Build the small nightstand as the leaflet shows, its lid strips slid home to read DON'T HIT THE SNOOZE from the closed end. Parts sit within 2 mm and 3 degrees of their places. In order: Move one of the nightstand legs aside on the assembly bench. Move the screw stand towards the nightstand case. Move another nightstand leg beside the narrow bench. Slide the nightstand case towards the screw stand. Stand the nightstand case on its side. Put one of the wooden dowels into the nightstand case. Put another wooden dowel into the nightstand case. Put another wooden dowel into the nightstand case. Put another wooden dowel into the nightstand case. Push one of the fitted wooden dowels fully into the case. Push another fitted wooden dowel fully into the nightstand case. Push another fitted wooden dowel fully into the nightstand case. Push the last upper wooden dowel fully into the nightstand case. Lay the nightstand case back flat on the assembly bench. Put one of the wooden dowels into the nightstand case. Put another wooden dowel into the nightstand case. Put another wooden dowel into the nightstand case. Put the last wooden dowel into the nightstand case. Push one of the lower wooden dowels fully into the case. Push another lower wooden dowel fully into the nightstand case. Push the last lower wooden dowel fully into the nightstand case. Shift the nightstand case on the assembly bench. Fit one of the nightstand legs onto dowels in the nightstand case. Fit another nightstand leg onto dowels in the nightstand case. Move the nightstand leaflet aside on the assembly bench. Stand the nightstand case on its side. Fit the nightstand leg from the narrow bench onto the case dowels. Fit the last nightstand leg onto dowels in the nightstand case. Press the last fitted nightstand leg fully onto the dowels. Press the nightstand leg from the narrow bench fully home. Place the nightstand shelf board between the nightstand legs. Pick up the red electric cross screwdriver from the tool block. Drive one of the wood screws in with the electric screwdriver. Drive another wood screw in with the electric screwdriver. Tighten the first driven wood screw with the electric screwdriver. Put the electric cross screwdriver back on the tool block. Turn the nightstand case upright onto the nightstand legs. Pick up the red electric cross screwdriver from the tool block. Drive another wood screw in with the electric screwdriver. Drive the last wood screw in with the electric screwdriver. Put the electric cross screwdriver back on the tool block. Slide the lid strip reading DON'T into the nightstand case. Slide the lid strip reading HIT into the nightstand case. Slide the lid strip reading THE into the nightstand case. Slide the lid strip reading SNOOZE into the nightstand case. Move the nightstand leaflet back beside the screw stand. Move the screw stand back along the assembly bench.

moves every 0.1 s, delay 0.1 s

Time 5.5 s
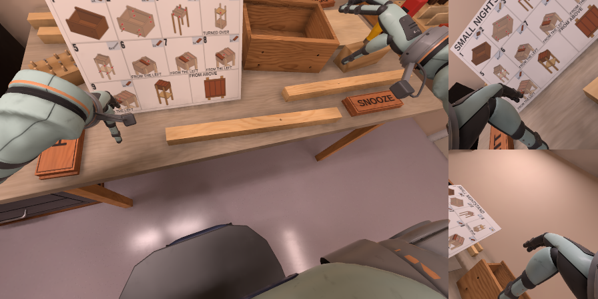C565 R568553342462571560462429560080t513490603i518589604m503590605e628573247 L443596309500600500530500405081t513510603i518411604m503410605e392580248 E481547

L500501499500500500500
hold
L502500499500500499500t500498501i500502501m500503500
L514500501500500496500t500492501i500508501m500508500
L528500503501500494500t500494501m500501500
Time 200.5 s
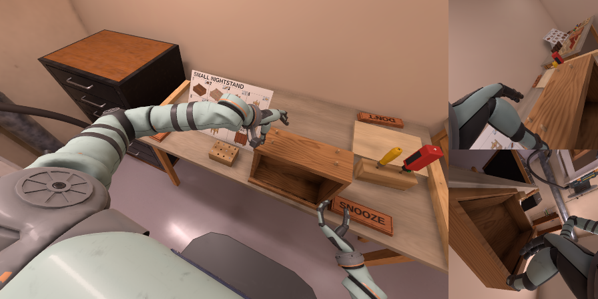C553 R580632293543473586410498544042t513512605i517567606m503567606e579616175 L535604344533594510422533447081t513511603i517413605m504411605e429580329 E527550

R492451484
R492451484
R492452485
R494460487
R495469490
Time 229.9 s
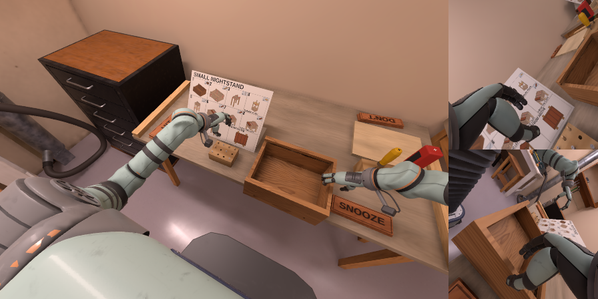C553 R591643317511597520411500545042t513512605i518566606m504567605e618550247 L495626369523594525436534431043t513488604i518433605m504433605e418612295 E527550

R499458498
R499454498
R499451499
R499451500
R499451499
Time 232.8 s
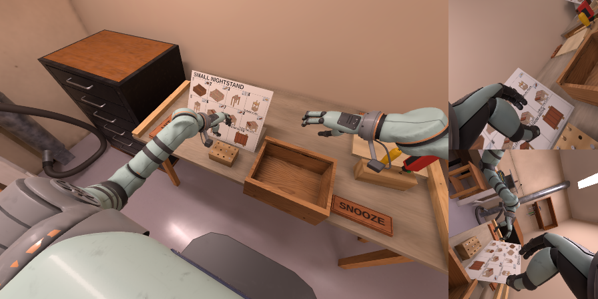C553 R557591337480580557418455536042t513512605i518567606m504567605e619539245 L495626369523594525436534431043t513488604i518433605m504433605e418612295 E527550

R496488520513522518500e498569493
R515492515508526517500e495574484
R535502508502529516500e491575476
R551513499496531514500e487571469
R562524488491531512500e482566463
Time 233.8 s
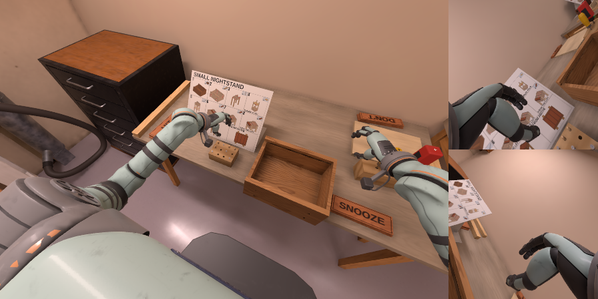C553 R599609329507584554503446584042t513512605i518567606m504567605e608602218 L495626370523594525436534431043t513488604i518433605m504433605e418612295 E527550

R536536453486511504500e480520469
R527527460488509503500e483514476
R518518471491506502500e488509484
R509510483495503501500e493505492
hold
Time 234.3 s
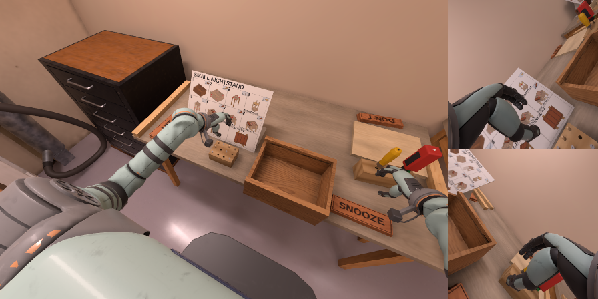C553 R614625308507594534520465592042t513512605i518567606m504567605e598612202 L495626370523594525436534431043t513488604i518433605m504433605e418612295 E527550

hold
hold
hold
R501487503504500499500 L495488510498501503500
R504476507508500498500 L490477522496503505500
R506469510511500498500 L486470531494504507500
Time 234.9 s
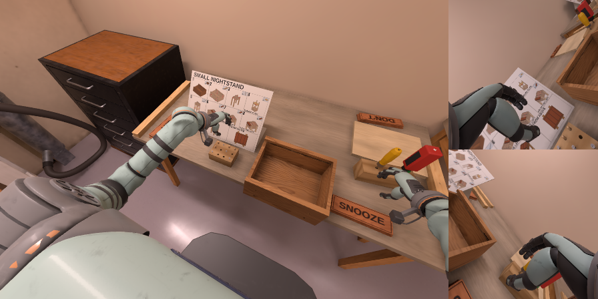C553 R615624308508593535520464591042t513512605i518567606m504567605e598612202 L494624372522595524435532431043t513488604i518433605m504433605e418611298 E527550

R506463512513500498500 L485466535493505508500
R507460513514500497500 L485464536493505508500
R507461512514500497500 L484464536493505508500
R507463511514500497500 L484463535493505508500
R506465511513500497500 L486464533494505507500
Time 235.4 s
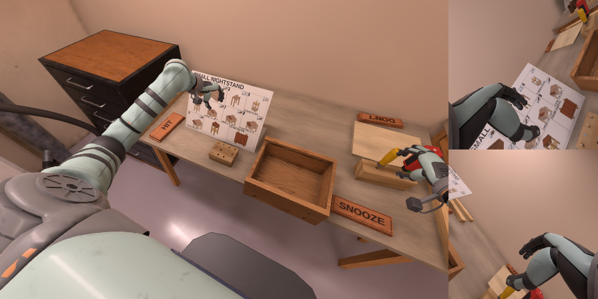C553 R619602316513581558518441579042t513512605i518567606m504567605e600610206 L485605392508599508425511435043t513488604i518433605m504433605e420585323 E527550

R505470509511500498500 L488470527495504506500
R504478506508500498500 L491477521496503505500
R502487503505500499500 L495487511
hold
hold
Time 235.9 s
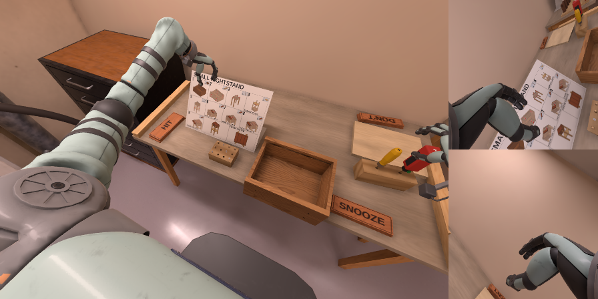C553 R622591320515571569515429569042t513512605i518567606m504567605e601609209 L480594403500600500421500439043t513488604i518433605m504433605e427574331 E527550

L499498498
B499499500
B493494501
B482484502
B471475502
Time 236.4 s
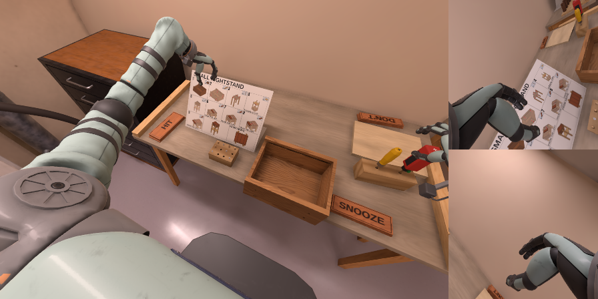C554 R622591320515571569515430569042t513512605i518567606m504567605e602609205 L480595402500600500421500439043t513488604i518433605m504433605e427574326 E527550

B466470503
B468472503
B477479502
B489490501
hold
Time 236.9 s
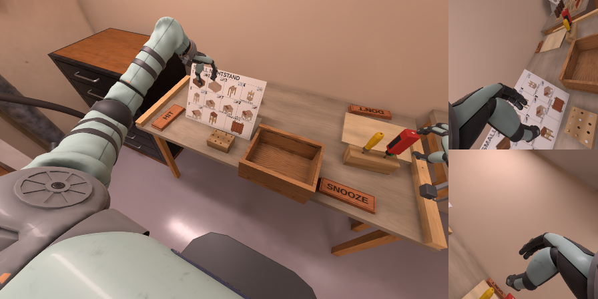C552 R622590322515570570516428568042t513512605i518567606m504567605e600610214 L480592405500600502421501439043t513488604i518433605m504433605e426574336 E527550

hold
hold
hold
hold
hold
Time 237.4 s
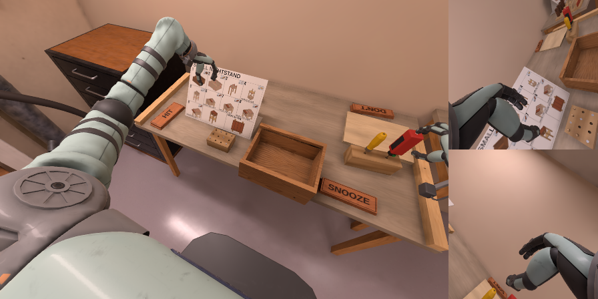C554 R622591320515571569515429569042t513512605i518567606m504567605e602609207 L480595403500600500421500439043t513488604i518433605m504433605e427574329 E527550

hold
hold
hold
hold
R500501497 L499500497
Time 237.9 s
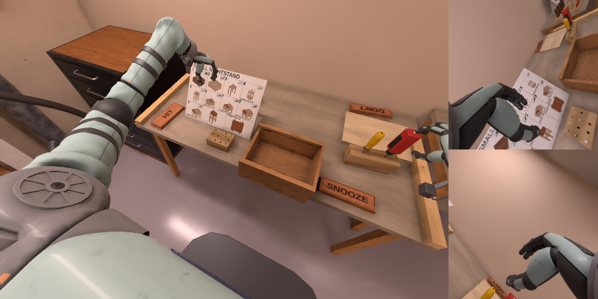C553 R622591320515571569516429569042t513512605i518567606m504567605e601609209 L480594403500600500421500439043t513488604i518433605m504433605e427574330 E527550

R500506497e504504499 L500505497e499506501
R500512498e507510499 L500511498e498511503
R500517500e508516500 L501517500e497517504
R500520501e506519500 L501521501e497520504
R500525500e504521499 L500525500499500500500e496522503
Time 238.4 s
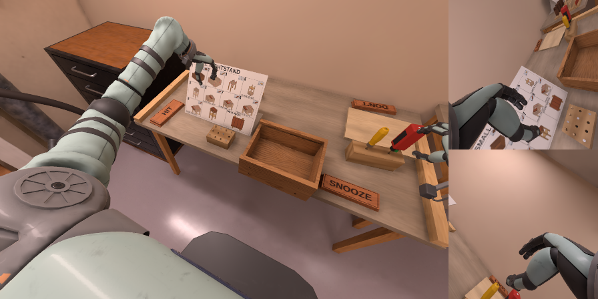C554 R621591319515571569515429569042t513512605i518567606m504567605e602608207 L480594402500600501421500439043t513488604i518433605m504433605e425573330 E527550

R500525499500500500500e504521499 L499525499e496522503
R500521498e504521500 L499521498e496522503
R500518498500500500500e505520501 L500518498e497521504
R500519499e505520502 L500518498e497521504
R500520500e504521502 L500520499e497521504
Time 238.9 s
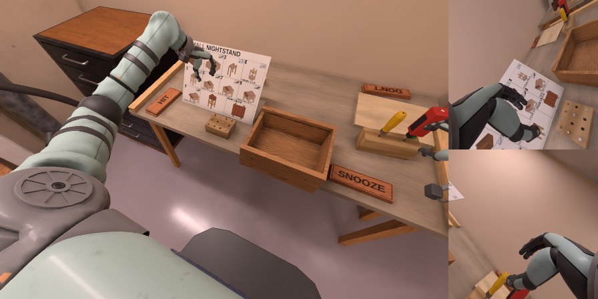C556 R618592314515571569515430569042t513512605i518567606m504567605e602607201 L477595397500600500421500439043t513488604i518433605m504433605e419572326 E527550

R500518499e504521502 L500519499e497520504
R500518499e504521502 L499518499e497519504
R499518499e505521502 L500518499e497519505
R499519499e505521502 L500519499e497520505
R500519499500500500500e505521502 L500519499e496520505
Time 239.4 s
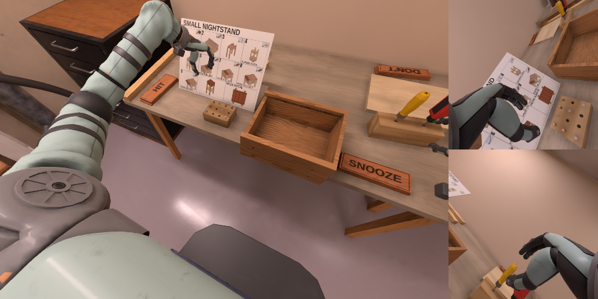C559 R615590309514571569515430569042t513512605i518567606m504567605e601605195 L473593391500600500421499439043t513488604i518433605m504433605e413570321 E527550

R500519499e505522502 L499519499e496519505
R500519499e505522502 L499518499e496519505
R500518499e505522502 L500518499500500500500e496519505
R500518499e505522502 L500518498e496519505
R500517499e506522502 L500517498e496518505
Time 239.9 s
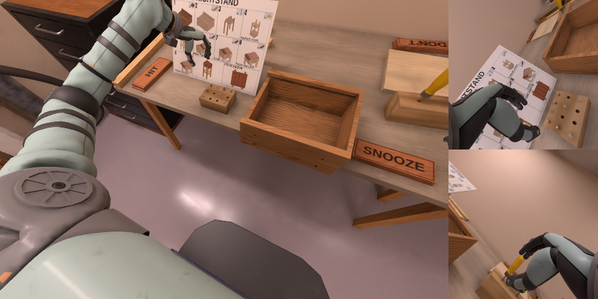C562 R611587302514571569515430570042t513512605i518567606m504567605e600603189 L469590384500600500422499438043t513488604i518433605m504433605e406566316 E527550

R499517498e506522502 L499516499e495516505
R499517498e507522502 L499516499e495515505
R500513499e509520503 L500513498e495514505
R500508499501500500500e509516504 L500507498501500500500e495509504
R499502498e506508502 Le497502502
